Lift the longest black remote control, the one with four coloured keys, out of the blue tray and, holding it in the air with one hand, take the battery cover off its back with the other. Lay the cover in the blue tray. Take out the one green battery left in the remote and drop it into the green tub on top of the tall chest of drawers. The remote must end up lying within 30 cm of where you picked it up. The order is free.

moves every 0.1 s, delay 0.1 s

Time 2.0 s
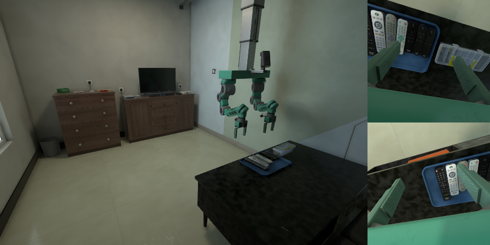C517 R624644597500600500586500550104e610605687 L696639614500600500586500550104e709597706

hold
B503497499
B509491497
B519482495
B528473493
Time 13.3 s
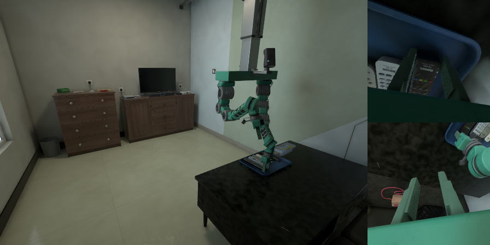C517 R626612507529595490534500594036e596594597 L663698540499600500417500445044e687613629

hold
hold
hold
hold
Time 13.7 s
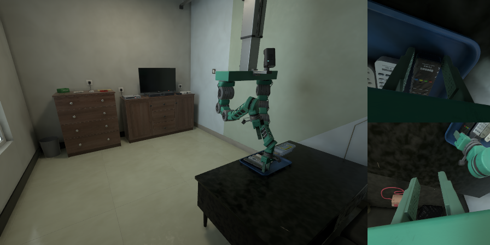C517 R626612507529595490534500594036e596594597 L663698540499600500417500445051e687612629

L497500504
L494500508
L490500515
L487500519
L486500521
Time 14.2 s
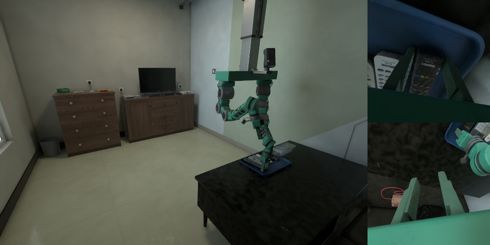C517 R626612507529595490534500594036e596594597 L661698543499600500417500445051e687614632

L486500520
L489500516
L492500511
L496500506
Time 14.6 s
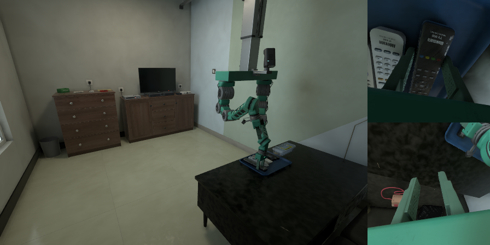C517 R626612507529595490534500594036e596594597 L656698552499600500417500445051e687617639

hold
hold
L500500499500500500469
hold
hold
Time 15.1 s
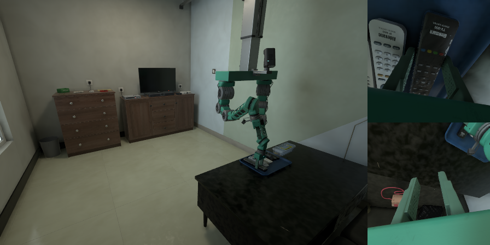C517 R626612507529595490534500594036e596594597 L655698553499600500417500445051e687618640

hold
hold
hold
hold
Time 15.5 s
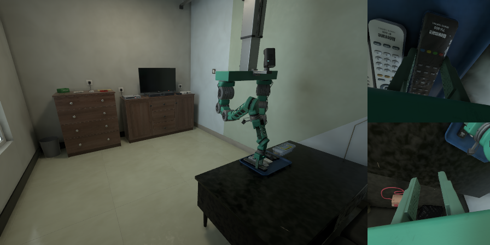C517 R626612507529595490534500594036e596594597 L655698553499600500417500445044e687618640

hold
R500498500e500500499 L500498500e500498500
R500492500e500495499 L500492500e500493500
R500484500e500488499 L500483500e501489502
